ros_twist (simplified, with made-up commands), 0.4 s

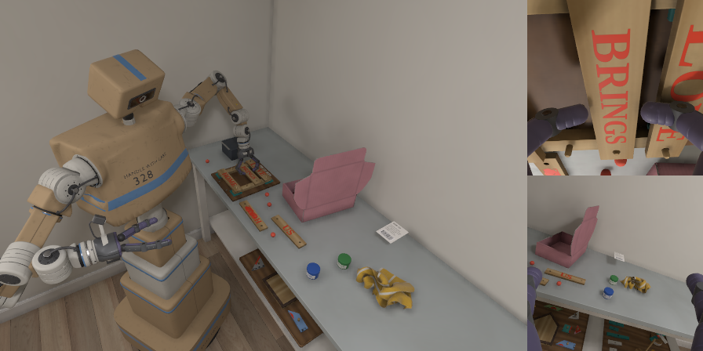R 370 -260 415, 51 86 -7, 83 -46 33, 126, tips 0 -74 146, 0 74 147. L 191 509 36, 27 -13 -95, 48 88 1, 42, tips 0 29 130, 0 -30 131. Base. Camera 861 -624 1030, -36 71 -61, 88 48 3

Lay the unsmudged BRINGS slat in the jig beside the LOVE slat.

right_twist: {linear: {x: 0.000, y: 0.000, z: 0.000}, angular: {x: 0.00, y: 0.00, z: 0.00}}
right_gripper: {position: 0.126}
right_thumb: {thumb_x: 0.000, thumb_y: 0.000, thumb_z: 0.000}
right_index: {index_x: 0.000, index_y: 0.000, index_z: 0.000}
left_twist: {linear: {x: 0.000, y: -0.001, z: 0.005}, angular: {x: 0.00, y: 0.00, z: 0.00}}
left_gripper: {position: 0.049}
left_thumb: {thumb_x: 0.000, thumb_y: 0.005, thumb_z: 0.003}
left_index: {index_x: 0.000, index_y: 0.000, index_z: 0.002}
cmd_vel: {linear: {x: 0.000, y: 0.000}, angular: {z: 0.000}}
